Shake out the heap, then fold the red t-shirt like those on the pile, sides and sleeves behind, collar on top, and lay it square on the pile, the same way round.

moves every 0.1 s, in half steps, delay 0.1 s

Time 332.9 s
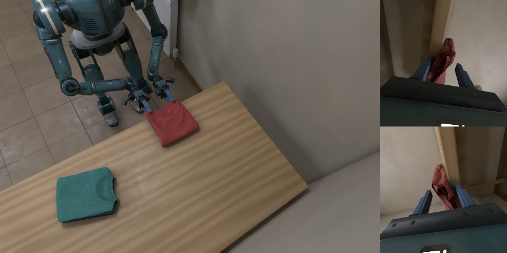C563 R474796410551503414498600503058e377773439 L502797428551504414502400497060e484789550

hold
hold
hold
R500502500500500500492 L500500500500500500492
hold
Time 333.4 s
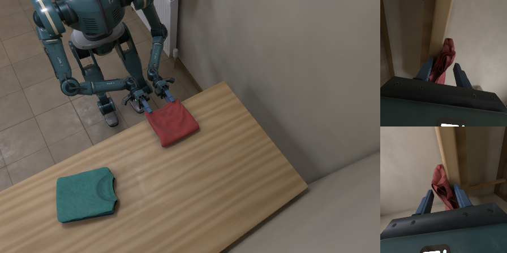C563 R474796410551503414498600503050e377773439 L502797428551504414502400497051e484789550

hold
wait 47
R500500500500500500490 L500500500500500500491
hold
hold
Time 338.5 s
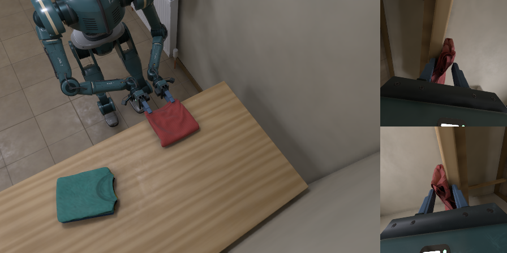C563 R474796410551503414498600503037e377773439 L502797428551504414502400497037e484789550

hold
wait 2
R500500500500500500491 L500502500500500500490
L500502500500500500490
L499500498500500500490
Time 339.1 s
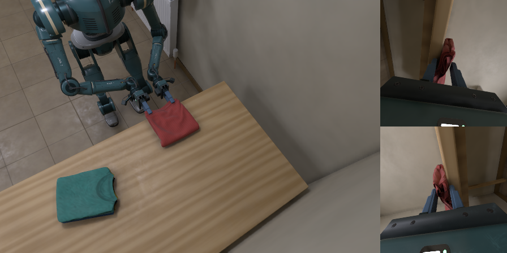C563 R474796410551503414498600503025e377773439 L503797428551504414502400497029e484789550

hold
L500500500
hold
R500500500500500500492 L500500500500500500493
L502500499
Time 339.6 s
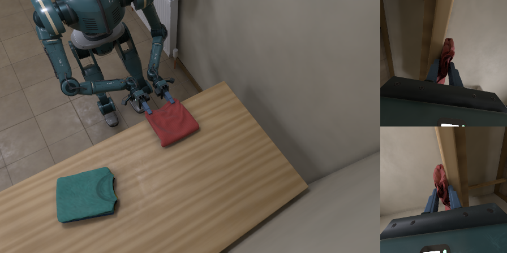C563 R474796410551503414498600503024e377773439 L502797428551504414502400497023e484789550

hold
R500502500
R500502500500500500493 L500500500500500500492
hold
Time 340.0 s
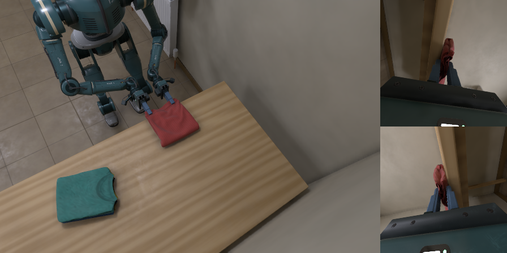C563 R474796410551503414498600503016e377773440 L503797428550504414502400497017e484789550

hold
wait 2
L500502500
hold
hold
